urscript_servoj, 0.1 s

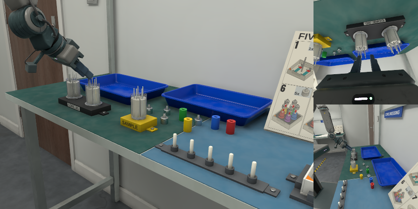R joints -43 35 -25 144 -8 -42 24, 494 142 123, 69 19 -69, -23 97 4, 26. Torso joints 572. Base. Camera 210 -678 304, 53 79 -31, 83 -56 2
servoj([-0.7464, 0.6079, -0.4386, 2.5111, -0.1388, -0.7387, 0.4131])
rq_move(194)
set_torso([0.572])
set_base([0.000, 0.000, 0.0000])

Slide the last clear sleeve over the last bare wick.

servoj([-0.7463, 0.5825, -0.4438, 2.5158, -0.1462, -0.7204, 0.4086])
set_base([0.000, 0.000, 0.0002])
